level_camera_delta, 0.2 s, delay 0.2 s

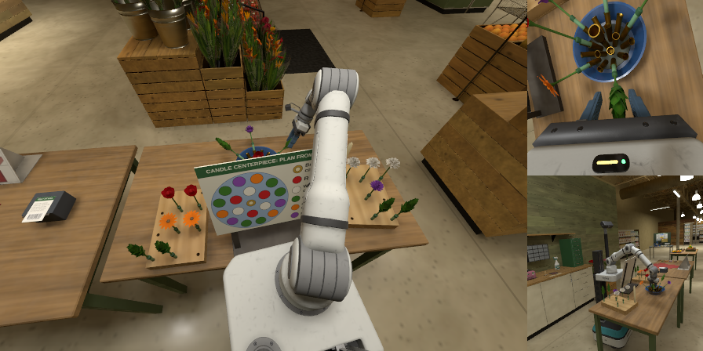R 126 684 697, -40 89 -24, 0 26 97, 48. Base. Head -14 54. Camera 830, 0 81 59, 100 0 0

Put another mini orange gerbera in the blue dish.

R522441514500500500500
